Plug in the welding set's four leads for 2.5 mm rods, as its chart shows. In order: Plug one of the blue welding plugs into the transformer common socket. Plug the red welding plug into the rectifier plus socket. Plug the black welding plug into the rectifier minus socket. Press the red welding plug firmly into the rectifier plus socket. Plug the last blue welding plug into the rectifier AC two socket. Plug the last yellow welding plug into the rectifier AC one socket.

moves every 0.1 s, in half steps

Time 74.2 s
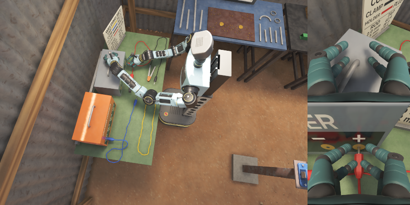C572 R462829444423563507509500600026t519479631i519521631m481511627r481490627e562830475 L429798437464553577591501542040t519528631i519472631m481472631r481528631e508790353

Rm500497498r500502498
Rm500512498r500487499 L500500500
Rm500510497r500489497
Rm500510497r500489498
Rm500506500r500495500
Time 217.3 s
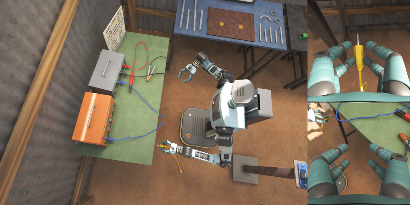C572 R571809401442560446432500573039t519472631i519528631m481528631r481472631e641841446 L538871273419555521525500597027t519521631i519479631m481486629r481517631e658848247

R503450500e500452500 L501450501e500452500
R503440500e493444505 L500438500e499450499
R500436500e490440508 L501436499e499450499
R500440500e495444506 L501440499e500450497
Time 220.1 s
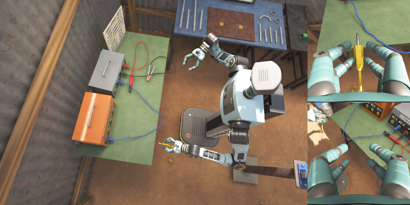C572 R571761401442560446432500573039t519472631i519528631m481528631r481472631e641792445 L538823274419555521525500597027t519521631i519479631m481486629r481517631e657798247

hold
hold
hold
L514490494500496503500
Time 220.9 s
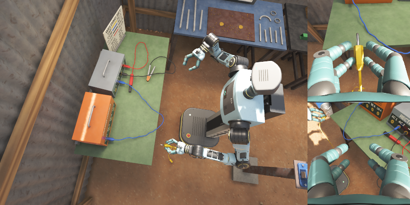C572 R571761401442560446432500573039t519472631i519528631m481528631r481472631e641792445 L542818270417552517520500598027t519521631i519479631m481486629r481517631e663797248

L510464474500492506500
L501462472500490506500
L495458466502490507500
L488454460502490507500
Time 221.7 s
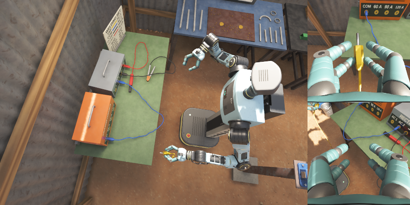C572 R571761401442560446432500573039t519472631i519528631m481528631r481472631e641792445 L538801257411544509510500600027t519521631i519479631m481486629r481517631e661796246

L485416460501490514500e479498481
L487404464501494517500
L487394467500498521500
L487388472501502523500
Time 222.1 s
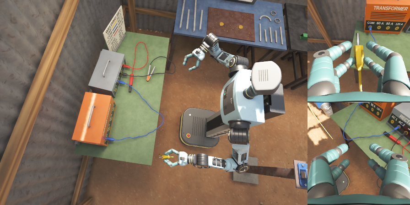C572 R571761401442560446432500573039t519472631i519528631m481528631r481472631e641792445 L535784250406535506506500600027t519521631i519479631m481486629r481517631e657795242

L486384480501502523500
L478386494501502523500e452492470
L472386507501502523500e439492469
L463388520501502523500e423490469
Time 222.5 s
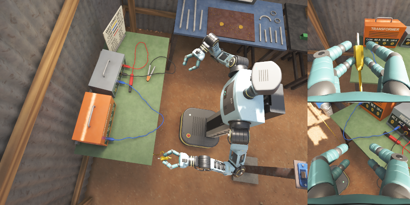C572 R571761401442560446432500573039t519472631i519528631m481528631r481472631e641792445 L530763249403522508508500600027t519521631i519479631m481486629r481517631e649793237

L458388526501502523500e412486469
L455386532503502524500e408478468
L457386536503502524500e408470471
L461388540503502524500e411462474
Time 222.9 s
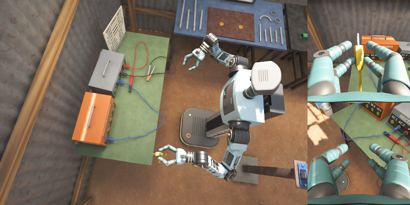C572 R571761401442560446432500573039t519472631i519528631m481528631r481472631e641792445 L522742255401508509509500600027t519521631i519479631m481486629r481517631e632790231

L464388543501502523500
L469390550501502523500
L473390554503502521500
L480392555503502521500
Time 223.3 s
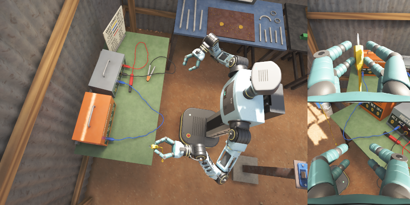C572 R571761401441560446432500573039t519472631i519528631m481528631r481472631e641792445 L516725263401496510510500600027t519521631i519479631m481486629r481517631e616781227

L490392553501504520500e426442495
L505392548501504520500e436444499
L519390544503504521500e444448503
L533388538503504521500
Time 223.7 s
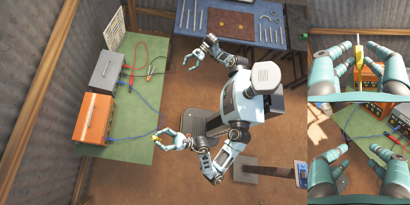C572 R571761401441560446432500573039t519472631i519528631m481528631r481472631e641792445 L516702272402482511512500599027t519521631i519479631m481486629r481517631e603771227

L540388533503504521500
L544388532503508521500
L544390534503512521500
L543388536503516521500e457452518
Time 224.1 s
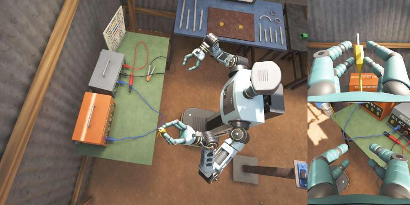C572 R571761401442560446432500573039t519472631i519528631m481528631r481472631e641792445 L524682278406470516516500599027t519521631i519479631m481486629r481517631e594762230

L542388537503516521500e455448524
L539386538504516522500e452450529
L538386539505516521500e450444538
L538388542505516518500
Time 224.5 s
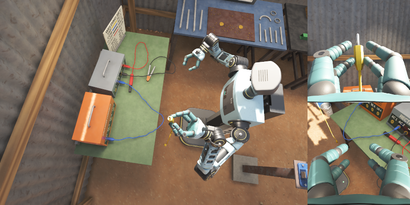C572 R571761401442560446432500573039t519472631i519528631m481528631r481472631e641792445 L530661285412458523526500597027t519521631i519479631m481486629r481517631e585752235

L539392543504516517500
L543398544504516514500
L548404546504516514500
L559414548505516512500
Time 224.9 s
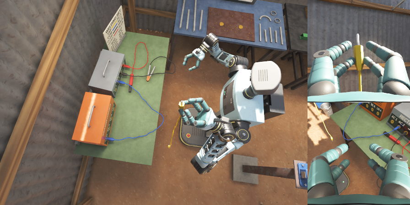C572 R571761401442560446432500573039t519472631i519528631m481528631r481472631e641792445 L537643294419451531535500594027t519521631i519479631m481486629r481517631e578740244

L571424550503516511500e485442535
L583432551503516511500
L595436553505516510500
L602440554503516508500
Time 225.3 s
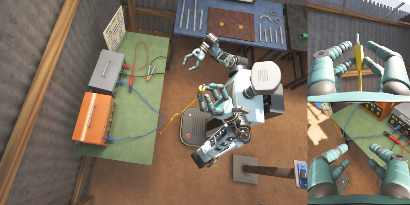C572 R571761401442560446432500573039t519472631i519528631m481528631r481472631e641792446 L552630303425445537544500590027t519521631i519479631m481486629r481517631e575729251

L602440554503516508500
L595438553503516508500
L586436551505516510500e509436543
L572432549505518510500e512438543
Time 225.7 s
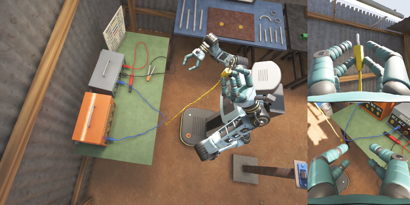C572 R571761401442560446432500573039t519472631i519528631m481528631r481472631e641792446 L567621312431442542552500586027t519521631i519479631m481486629r481517631e576716259

L562428548505516510500e515442546
L553422545508516510500e517444550
L548420546508516510500e521446551
L545416546508516510500e524448551
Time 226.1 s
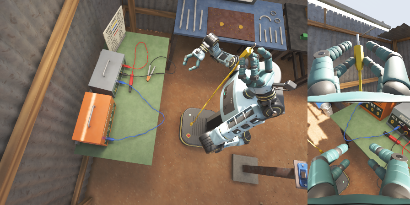C572 R571761401442560446432500573039t519472631i519528631m481528631r481472631e641792445 L578605322439436547561500579027t519521631i519479631m481486629r481517631e579705268

L541414545509516511500e530450551
L535412542509516511500
L528416538509514511500
L517442523506510508500
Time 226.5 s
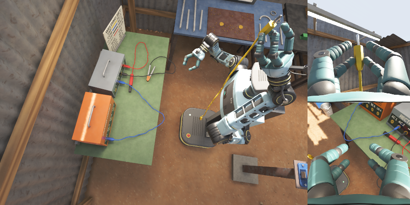C572 R571761401442560446432500573039t519472631i519528631m481528631r481472631e641792446 L584591330447431549568500573027t519521631i519479631m481486629r481517631e586696278

L508472510
hold
hold
hold
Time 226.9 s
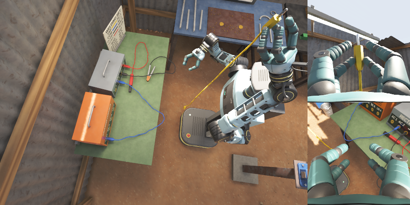C572 R571761401442560446432500573039t519472631i519528631m481528631r481472631e641792446 L584588331449429549569500572027t519521631i519479631m481486629r481517631e587694280

hold
hold
L504498496
L505498494
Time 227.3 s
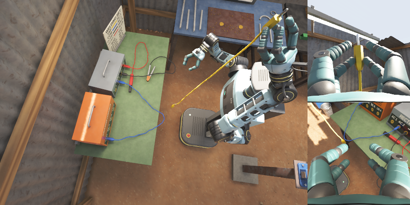C572 R571761401442560446432500573039t519472631i519528631m481528631r481472631e641792446 L584588331449429549569500572027t519521631i519479631m481486629r481517631e587694280

hold
hold
hold
hold
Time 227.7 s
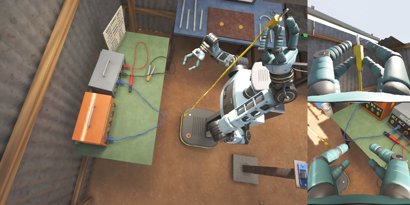C572 R571761401442560446432500573039t519472631i519528631m481528631r481472631e641792446 L585588331449429549569500572027t519521631i519479631m481486629r481517631e587694280

hold
hold
B501499500
B507497500
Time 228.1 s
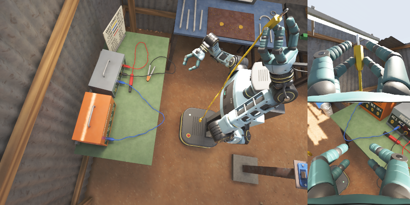C572 R571761401442560446432500573039t519472631i519528631m481528631r481472631e641792446 L585587331449429549569500572027t519521631i519479631m481486629r481517631e587694280

B516494500
B525491500
B533488500
B541485499
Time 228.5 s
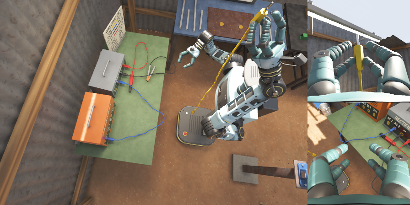C572 R560761407441560446432500573039t519472631i519528631m481528631r481472631e631792451 L574587336449429549569500572027t519521631i519479631m481486629r481517631e578694285

B547482499
L499500501 B551480500
B555479500
B557479499
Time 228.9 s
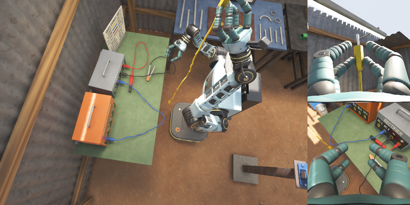C572 R538761419441560446432500573039t519472631i519528631m481528631r481472631e611792462 L552588349449429549570500572027t519521631i519479631m481486629r481517631e557694296

B557479499
B556479500
B554479500
B550481499
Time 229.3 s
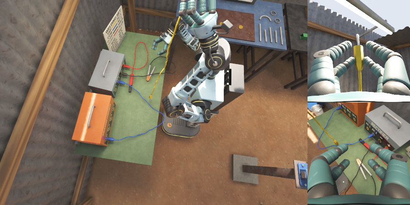C572 R515761431441560446432500574039t519472631i519528631m481528631r481472631e588792474 L528588361449429549570500572027t519521631i519479631m481486629r481517631e534694308

B545483499
B538485500
B530488500
B522492500
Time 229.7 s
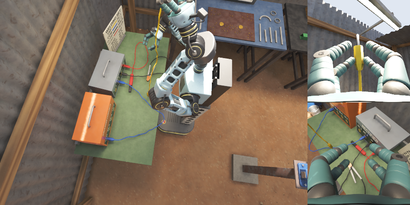C572 R500761440441560446432501574039t519472631i519528631m481528631r481472631e572792483 L513588370449430550570500572027t519521631i519479631m481486629r481517631e518694317

B513495500
hold
hold
hold
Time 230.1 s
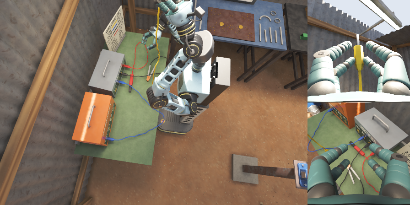C572 R499761440441560446432500574039t519472631i519528631m481528631r481472631e569792485 L512588370449429549570500572027t519521631i519479631m481486629r481517631e515694319

hold
hold
hold
hold
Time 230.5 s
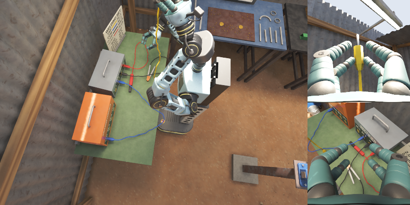C572 R498761440441560446432500574039t519472631i519528631m481528631r481472631e569792485 L511588370449429549570500572027t519521631i519479631m481486629r481517631e515694319

hold
hold
hold
hold
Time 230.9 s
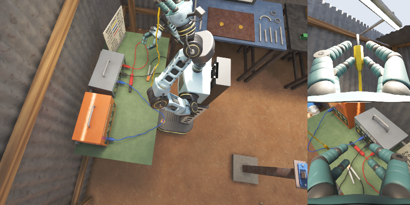C572 R499761440441560446432500574039t519472631i519528631m481528631r481472631e569792485 L512588370449429549570500572027t519521631i519479631m481486629r481517631e515694319

hold
hold
hold
hold
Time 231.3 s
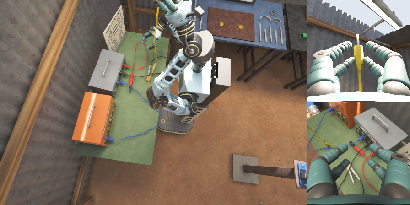C572 R499761440441560446432500574039t519472631i519528631m481528631r481472631e569792485 L512588370449429549570500572027t519521631i519479631m481486629r481517631e515694319

hold
hold
hold
hold
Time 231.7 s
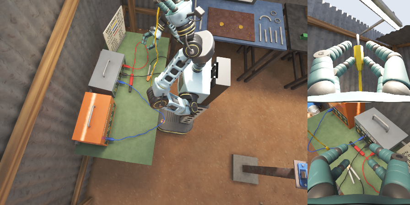C572 R499761440441560446432500574039t519472631i519528631m481528631r481472631e569792485 L512588370449429549570500572027t519521631i519479631m481486629r481517631e515694319

hold
hold
hold
hold
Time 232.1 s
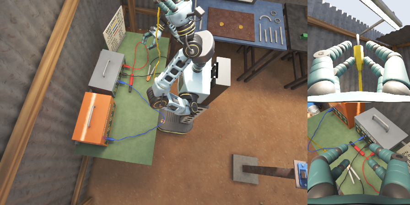C572 R499761440441560446432500574039t519472631i519528631m481528631r481472631e569792485 L512588370449429549570500572027t519521631i519479631m481486629r481517631e515694319

hold
hold
hold
hold
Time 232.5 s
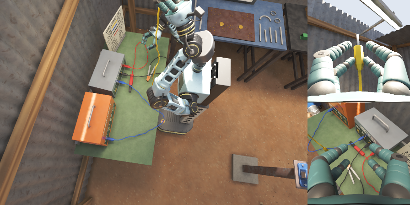C572 R499761440441560446432500574039t519472631i519528631m481528631r481472631e569792485 L512588370449429549570500572027t519521631i519479631m481486629r481517631e515694319

hold
hold
hold
hold
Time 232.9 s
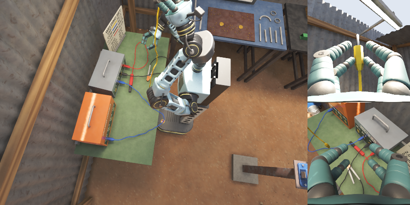C572 R499761440441560446432500574039t519472631i519528631m481528631r481472631e569792485 L512588370449429549570500572027t519521631i519479631m481486629r481517631e515694319

hold
hold
hold
hold
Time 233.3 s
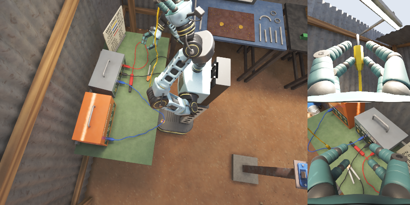C572 R499761440441560446432500574039t519472631i519528631m481528631r481472631e569792485 L512588370449429549570500572027t519521631i519479631m481486629r481517631e515694319

hold
hold
hold
hold
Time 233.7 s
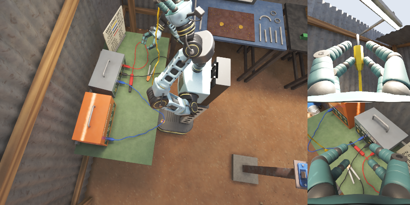C572 R499761440441560446432500574039t519472631i519528631m481528631r481472631e569792485 L512588370449429549570500572027t519521631i519479631m481486629r481517631e515694319

hold
hold
hold
hold
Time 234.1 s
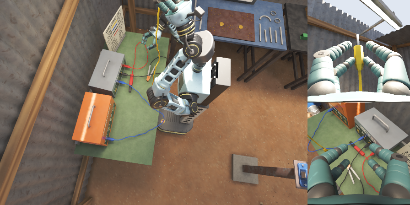C572 R499761440441560446432500574039t519472631i519528631m481528631r481472631e569792485 L512588370449429549570500572027t519521631i519479631m481486629r481517631e515694319

hold
hold
hold
hold
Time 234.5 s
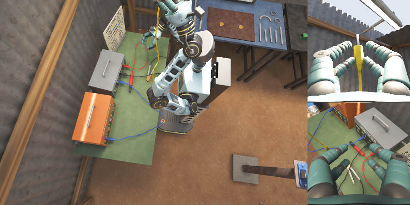C572 R499761440441560446432500574039t519472631i519528631m481528631r481472631e569792485 L512588370449429549570500572027t519521631i519479631m481486629r481517631e515694319

hold
hold
hold
L506512505500504500500
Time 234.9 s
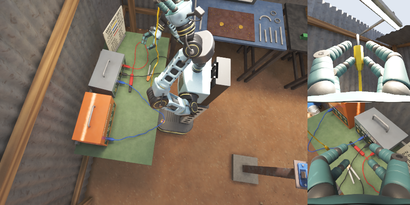C572 R499761440441560446432500574039t519472631i519528631m481528631r481472631e569792485 L512588370449429549570500572027t519521631i519479631m481486629r481517631e515694319

L508526512500510500500
L508534518500512500500
L508532518500512500500
L510530519500510500500
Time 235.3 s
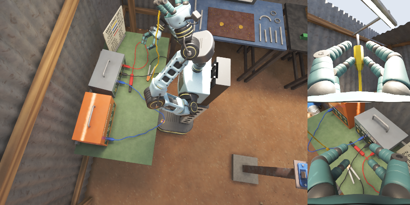C572 R499761440441560446432500574039t519472631i519528631m481528631r481472631e569792485 L513594374453429553575500567027t519521631i519479631m481486629r481517631e511698320

L510528519499510499500
L510524522499508499500
L511520523499506499500
L511518526499504499500
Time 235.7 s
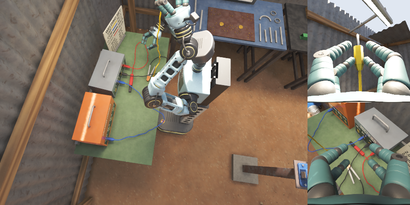C572 R499761440441560446432500574039t519472631i519528631m481528631r481472631e569792485 L514598378455430555577500563027t519521631i519479631m481486629r481517631e509701321

L510518525
L510520519497500497500
L509522511
L507532493497496497500e491512484
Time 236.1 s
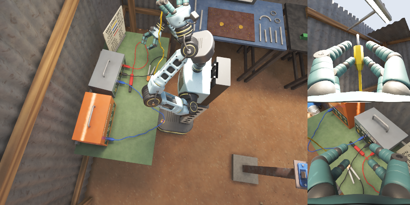C572 R499761440441560446432500574039t519472631i519528631m481528631r481472631e569792485 L516602382454432557578500563027t519521631i519479631m481486629r481517631e508702323

L503544473497494497500
L499558448497490497500
L495568428497490497500
L493574415497488497500
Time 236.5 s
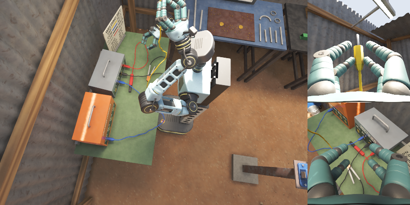C572 R499761440441560446432500574039t519472631i519528631m481528631r481472631e569792485 L515613373450433555574500567027t519521631i519479631m481486629r481517631e504708316

L491576408497486497500e480556426
L489574407496484496500e487556421
L489572407496484496500e494558422
L488570403496484496500e500564422
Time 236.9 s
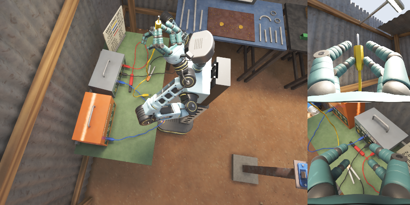C572 R499761440441560446432500574039t519472631i519528631m481528631r481472631e569792484 L512627356444435551567500574027t519521631i519479631m481486629r481517631e501718303

L486570399494486495500
L483570396494486492500
L482566395494486492500
L484556405494486492500
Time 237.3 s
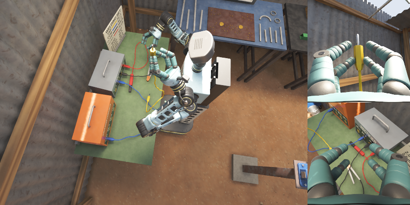C572 R499761440441560446432500574039t519472631i519528631m481528631r481472631e569792485 L509640337437439549561500579027t519521631i519479631m481486629r481517631e502732289

L486544420494490492500
L490530440495492493500
L492522455497494495500
L497512473
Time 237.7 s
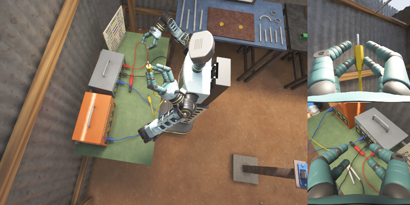C572 R499761440441560446432500574039t519472631i519528631m481528631r481472631e569792485 L506646326433443547557500582027t519521631i519479631m481486629r481517631e505740283

hold
hold
L503498500
hold
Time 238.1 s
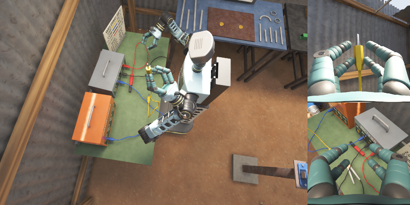C572 R499761440441560446432500574039t519472631i519528631m481528631r481472631e569792485 L506646326432444547557500582027t519521631i519479631m481486629r481517631e506741282

hold
hold
L501498501
hold
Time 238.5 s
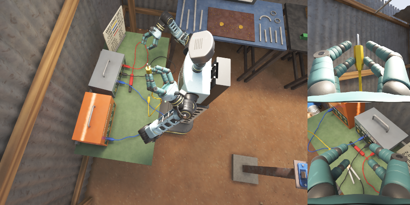C572 R499761440441560446432500574039t519472631i519528631m481528631r481472631e569792485 L506646326432444547557500582027t519521631i519479631m481486629r481517631e505741282

hold
hold
hold
hold
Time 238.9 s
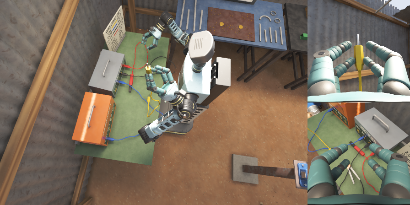C572 R499761440441560446432500574039t519472631i519528631m481528631r481472631e569792485 L506646326432444547557500582027t519521631i519479631m481486629r481517631e505741282

hold
hold
hold
hold
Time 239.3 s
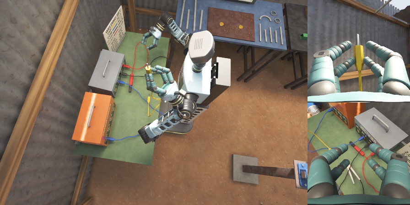C572 R499761440441560446432500574039t519472631i519528631m481528631r481472631e569792485 L506646326432444547557500582027t519521631i519479631m481486629r481517631e505741282

hold
hold
hold
hold
